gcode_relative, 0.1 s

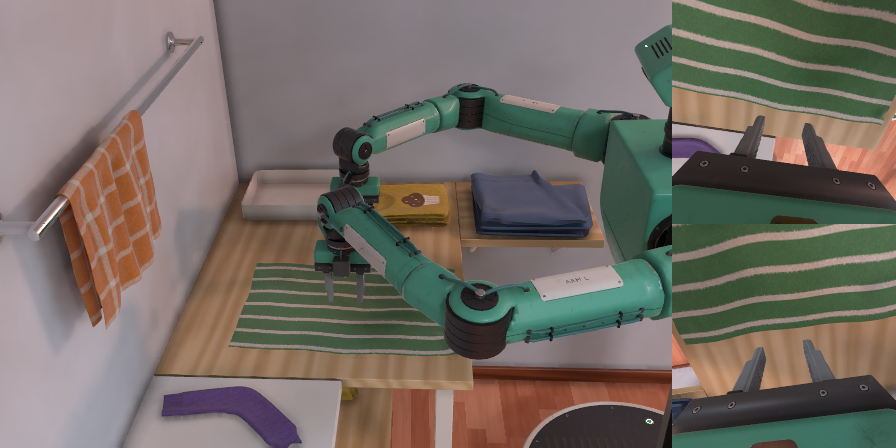R 691 -191 912, 0 0 -100, 100 -1 0, 50. L 696 91 916, 1 -1 -100, -100 2 -1, 50. Base. Camera 553 1287 1807, 11 -85 -51, -99 -9 -6

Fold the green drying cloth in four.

T1 G91 G1 X1.3 Y0.2 Z0.1 A0.2 B0.2 C0.1 S50.0
T2 G91 G1 X-0.2 Y0.8 Z0.8 A0.0 B-0.3 C0.0 S52.7
